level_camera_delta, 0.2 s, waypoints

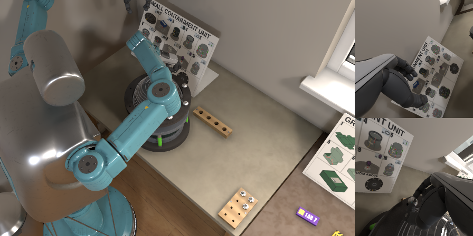R -35 1084 981, 0 100 1, 99 0 14, 7, tips 18 31 107, 18 62 108, 7 44 65. L -157 928 1186, 0 100 0, -94 0 -33, 49, tips 16 -15 124, 21 -79 125, 4 -79 125. Base. Camera 2050, 0 82 57, 100 0 0

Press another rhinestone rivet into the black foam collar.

R501505499499500503493t499505497i501493496m500500500 L500500500501500500501t500500500i500501500m500501500 B500500500
